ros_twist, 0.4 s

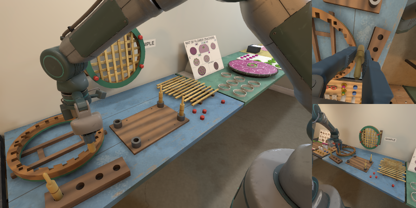R 486 437 148, -1 0 -100, -100 -1 1, 20. Base. Camera 60 455 516, 71 -45 -54, -53 -85 0

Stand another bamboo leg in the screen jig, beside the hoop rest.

twist: {linear: {x: 0.199, y: -0.180, z: 0.021}, angular: {x: 0.00, y: 0.00, z: 0.00}}
gripper: {position: 0.010}
cmd_vel: {linear: {x: 0.000, y: 0.000}, angular: {z: 0.000}}
